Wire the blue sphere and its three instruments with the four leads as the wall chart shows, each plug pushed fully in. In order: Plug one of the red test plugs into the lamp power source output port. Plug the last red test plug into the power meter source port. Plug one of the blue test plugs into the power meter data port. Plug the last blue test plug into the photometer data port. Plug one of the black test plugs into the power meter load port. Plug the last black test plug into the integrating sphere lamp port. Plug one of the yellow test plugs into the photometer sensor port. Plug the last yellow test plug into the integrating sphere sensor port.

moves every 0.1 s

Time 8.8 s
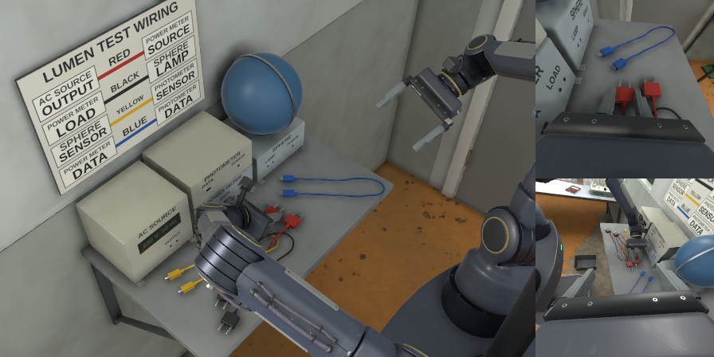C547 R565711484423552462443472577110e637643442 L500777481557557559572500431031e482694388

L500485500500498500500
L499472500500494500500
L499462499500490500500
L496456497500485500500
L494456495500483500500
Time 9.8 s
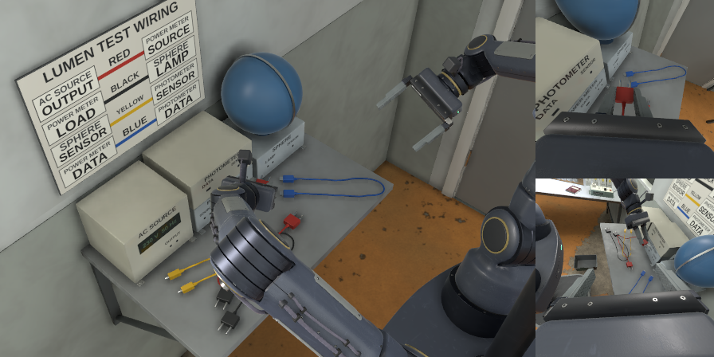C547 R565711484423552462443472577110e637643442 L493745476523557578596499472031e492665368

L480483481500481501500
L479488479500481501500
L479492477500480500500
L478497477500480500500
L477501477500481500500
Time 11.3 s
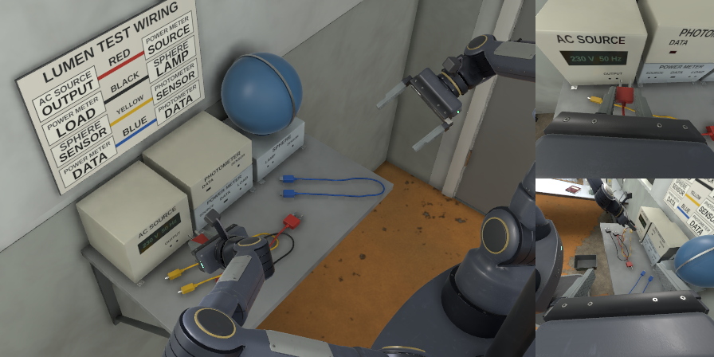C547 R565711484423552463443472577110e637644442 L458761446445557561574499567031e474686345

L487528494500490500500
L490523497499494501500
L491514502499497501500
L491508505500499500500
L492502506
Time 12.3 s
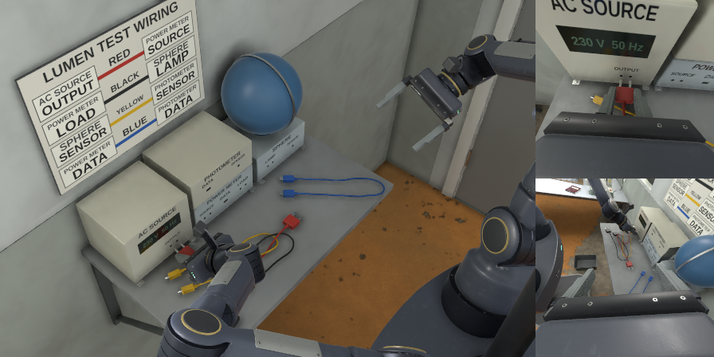C547 R565711484423552463443472577110e637644442 L450771447439557554566500575031e470696351

hold
hold
L499498501500499500500
L498498502500498500500
L496498504
L495499505
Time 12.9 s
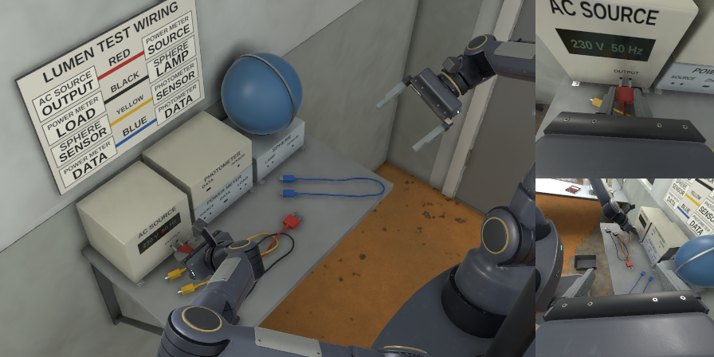C547 R565711484423552463443472577110e637644442 L449771448438558553565500576031e470696352

L493499506501500501500
L493500506501500502500
L492500506502500502500
L491500508
L492499507501500502500
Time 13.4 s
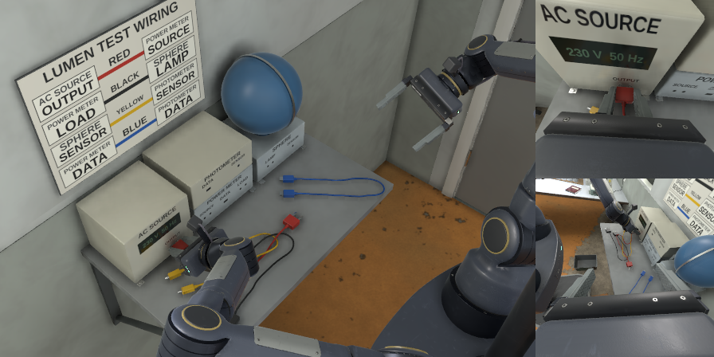C547 R565711484423552463443472577110e637643442 L446771451437556554565500576031e470698354

L491499507
L492499506499500500500
L495498504498500498500
L498499501
L502499498501500500500
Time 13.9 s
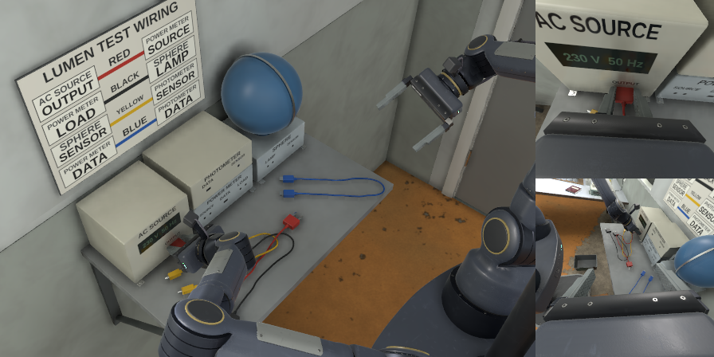C547 R565711484423552463443472577110e637644442 L445771452438559553565501576031e471696355

L502499498502500501500
L503499498
hold
hold
L502499498500500500514
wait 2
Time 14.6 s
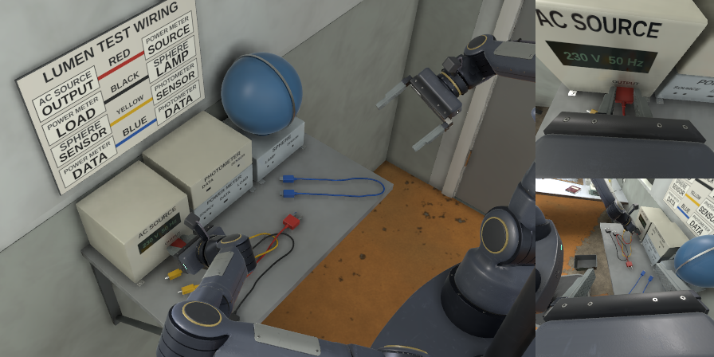C547 R565711484423552463443472577110e637643442 L445771452438557554565500576031e470697354

hold
hold
hold
L501499499
L503495499
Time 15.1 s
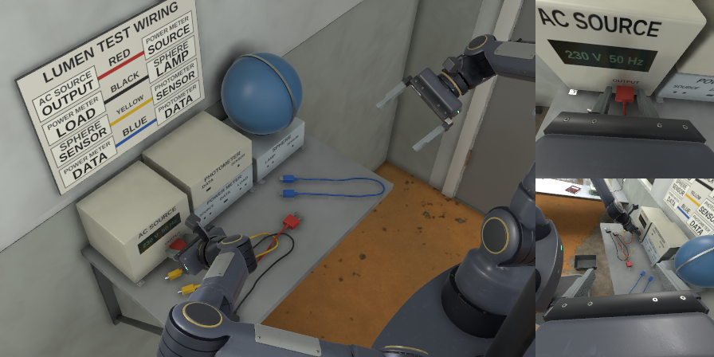C547 R565711484423552463443472577110e637643442 L445771451438557553565500576045e470697354

L506490498500502500500
L512485498500506500500
L516482498500511500500
L520483500500515500500
L522485502500518500500
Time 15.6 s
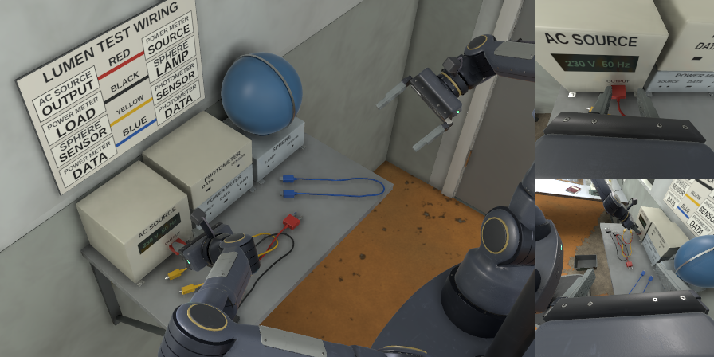C547 R565711484423552462443472577110e637643442 L452764451446557561575500566045e473690349

L525488505500519500500
L526489506500520500497
L528492507500520500497
L530493508500520500500
L530495509500519499500
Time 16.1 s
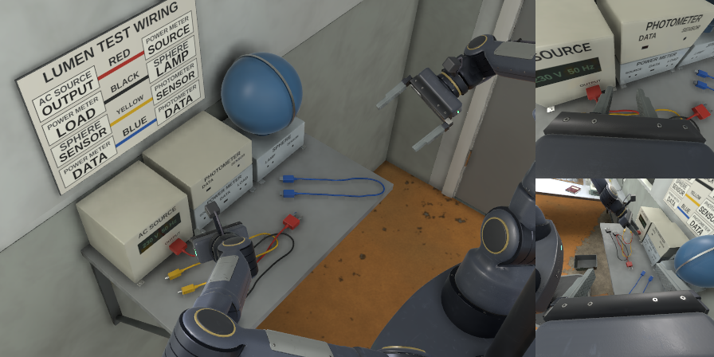C547 R565711484423552462443472577110e637644442 L465759455470557576593501537042e475684344

L531497510500519499500
L531498511501519500500
L533499511501520500500
L532502511500520500500
L532503511500520500500
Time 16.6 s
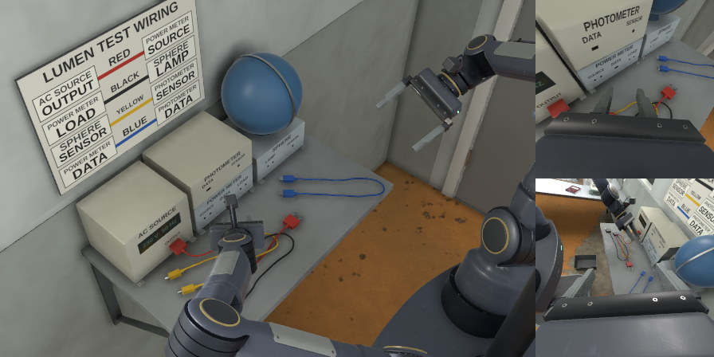C547 R565711484423552463443472577110e637644442 L481759460498557582600500503042e477682348

L531504511500520500500
L530504511500519500500
L529506511500519500500
L528507510500520500500
L526508509500520500500
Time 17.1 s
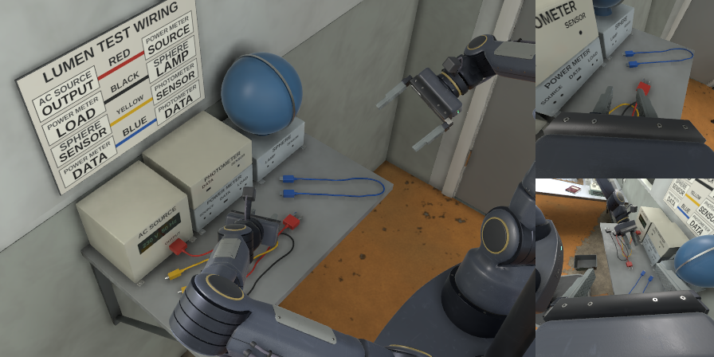C547 R565711484423552463443472577110e637644442 L496762466526557578595500469042e477682358

L525508509500519500500
L522509508500519500500
L519510507500519500500
L515510505500516500500
L512509504500512500500
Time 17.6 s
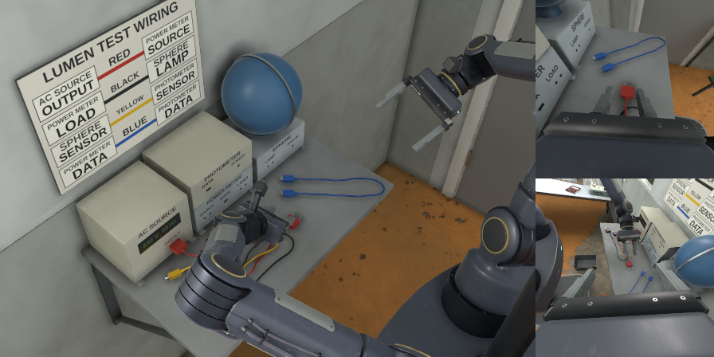C547 R565711484423552463443472577110e637643442 L507767471549558565580500439042e477687369

L508507502500507500500
L505505501
hold
L501500500
hold
hold
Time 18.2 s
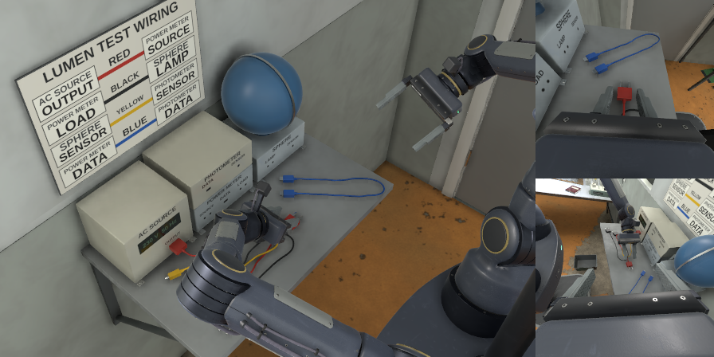C547 R565711484423552463443472577110e637643442 L509770472553558562576500435042e477689372

L502502500
L503505501
L505509503
L505512505
L505513505
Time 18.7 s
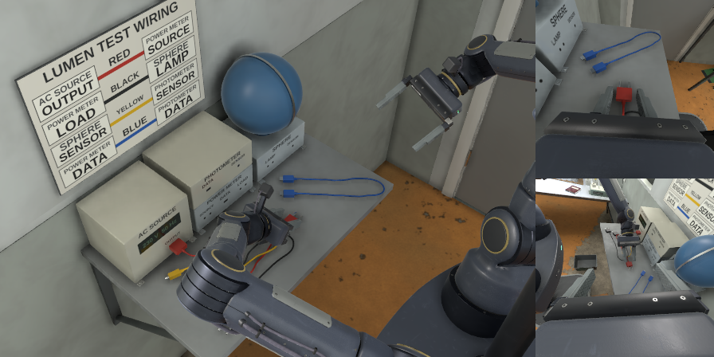C547 R565711484423552463443472577110e637643442 L511773473553558562576500435042e477692375

L505512504500499500500
L504507502
L503503501
hold
hold
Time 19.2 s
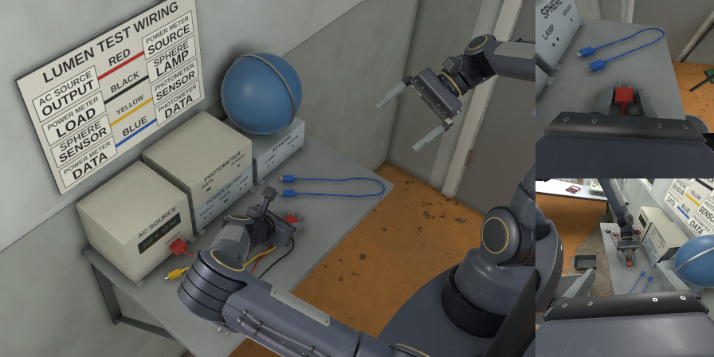C547 R565711484423552462443472577110e637643442 L512777475553558562576500435042e476695377

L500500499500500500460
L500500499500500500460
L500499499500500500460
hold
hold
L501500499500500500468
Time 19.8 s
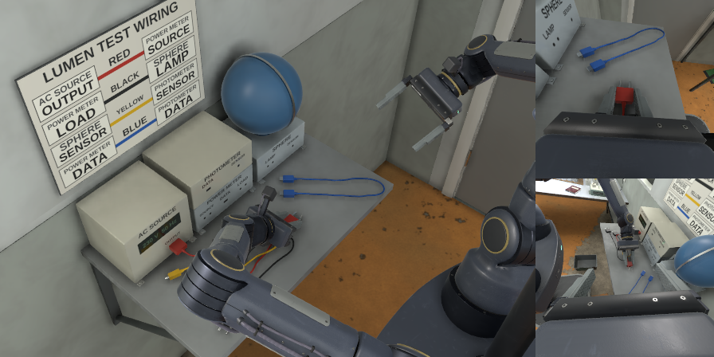C547 R565711484423552462443472577110e637643442 L512777475553558562576500435031e476695377

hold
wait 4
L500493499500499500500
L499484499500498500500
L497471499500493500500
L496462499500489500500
